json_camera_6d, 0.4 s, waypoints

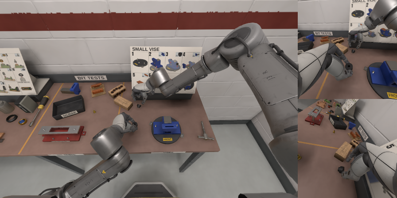R -64 12 775, -8 73 68, -90 -35 26, 23, tips 14 23 134, 16 78 136, 7 47 80, -11 44 71. L -74 129 620, 47 37 80, 43 70 -57, 11, tips 15 -31 134, 17 -69 136, 7 -49 68, -11 -46 60. Base. Camera 660, 0 -65 -76
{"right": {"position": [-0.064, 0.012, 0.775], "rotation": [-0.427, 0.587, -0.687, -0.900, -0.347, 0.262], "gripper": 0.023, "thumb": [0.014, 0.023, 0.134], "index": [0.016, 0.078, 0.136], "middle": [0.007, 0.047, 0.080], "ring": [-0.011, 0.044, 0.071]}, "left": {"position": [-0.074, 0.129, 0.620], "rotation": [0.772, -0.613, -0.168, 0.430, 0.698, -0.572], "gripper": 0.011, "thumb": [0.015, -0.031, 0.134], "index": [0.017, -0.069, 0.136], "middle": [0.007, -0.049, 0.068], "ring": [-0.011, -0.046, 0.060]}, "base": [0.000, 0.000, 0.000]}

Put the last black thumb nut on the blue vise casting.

{"right": {"position": [-0.062, 0.040, 0.803], "rotation": [-0.429, 0.625, -0.652, -0.901, -0.350, 0.257], "gripper": 0.023, "thumb": [0.014, 0.023, 0.134], "index": [0.016, 0.078, 0.136], "middle": [0.007, 0.047, 0.080], "ring": [-0.011, 0.044, 0.071]}, "left": {"position": [-0.074, 0.129, 0.619], "rotation": [0.772, -0.613, -0.168, 0.431, 0.699, -0.571], "gripper": 0.000, "thumb": [0.017, -0.048, 0.129], "index": [0.019, -0.052, 0.130], "middle": [0.007, -0.048, 0.068], "ring": [-0.011, -0.046, 0.060]}, "base": [0.000, 0.000, 0.000]}
